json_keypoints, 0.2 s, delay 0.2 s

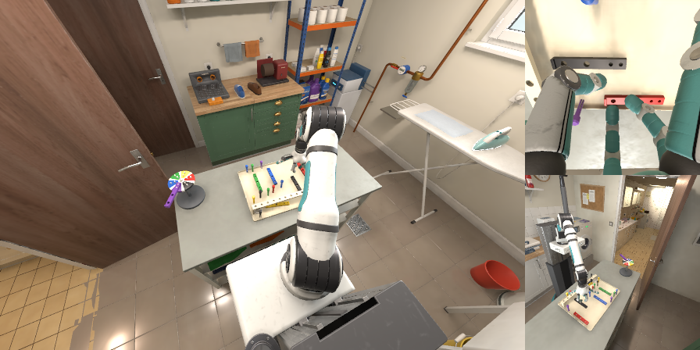R 584 -311 124, 0 0 -100, 55 -83 0, 34, tips 0 -25 146, 113 -37 129, 14 20 147, -15 20 147, -112 -36 130. Base. Camera 13 155 933, 58 -24 -78, -39 -92 0
{"arm": {"points": [583.8, -310.9, 243.8, 568.7, -289.0, 123.7, 598.3, -333.8, 123.8], "thumb": [0.0, -25.2, 146.3], "index": [112.8, -36.9, 129.1], "middle": [14.2, 19.9, 146.9], "ring": [-14.6, 20.0, 146.9], "little": [-111.6, -36.4, 130.3]}, "base": [0.0, 0.0, 0.000]}

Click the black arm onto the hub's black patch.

{"arm": {"points": [586.4, -312.2, 205.6, 584.4, -285.7, 85.5, 588.2, -339.6, 85.7], "thumb": [0.0, -24.7, 146.3], "index": [113.2, -36.3, 129.4], "middle": [14.1, 19.8, 146.1], "ring": [-14.1, 19.6, 146.2], "little": [-113.5, -37.0, 128.4]}, "base": [-0.1, 0.0, 0.000]}
